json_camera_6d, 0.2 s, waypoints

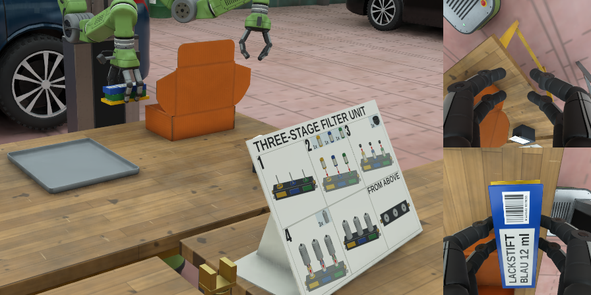R -299 -162 1880, -3 94 33, -65 -27 71, 53, tips 18 -34 146, 18 34 146, -18 35 146, -18 -34 146. L 116 -330 2171, -12 99 9, 99 12 5, 32, tips 19 24 146, 18 -23 146, -18 -23 146, -18 24 146. Base. Camera 602, 3 -94 -33
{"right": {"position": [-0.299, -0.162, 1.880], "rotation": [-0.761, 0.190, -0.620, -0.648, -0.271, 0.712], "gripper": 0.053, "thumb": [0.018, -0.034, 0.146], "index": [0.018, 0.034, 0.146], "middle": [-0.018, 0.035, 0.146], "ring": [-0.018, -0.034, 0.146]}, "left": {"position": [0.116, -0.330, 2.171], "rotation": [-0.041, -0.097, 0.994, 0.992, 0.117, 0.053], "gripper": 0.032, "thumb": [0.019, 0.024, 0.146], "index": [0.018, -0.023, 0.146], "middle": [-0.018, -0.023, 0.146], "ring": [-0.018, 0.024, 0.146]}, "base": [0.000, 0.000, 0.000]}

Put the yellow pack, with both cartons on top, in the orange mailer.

{"right": {"position": [-0.258, -0.168, 1.893], "rotation": [-0.767, 0.193, -0.612, -0.641, -0.276, 0.716], "gripper": 0.038, "thumb": [0.018, -0.024, 0.144], "index": [0.018, 0.018, 0.143], "middle": [-0.018, 0.018, 0.143], "ring": [-0.018, -0.017, 0.143]}, "left": {"position": [0.107, -0.338, 2.113], "rotation": [0.112, -0.038, 0.993, 0.981, 0.160, -0.105], "gripper": 0.035, "thumb": [0.019, 0.026, 0.147], "index": [0.018, -0.025, 0.147], "middle": [-0.018, -0.026, 0.146], "ring": [-0.018, 0.026, 0.146]}, "base": [0.000, 0.000, 0.000]}
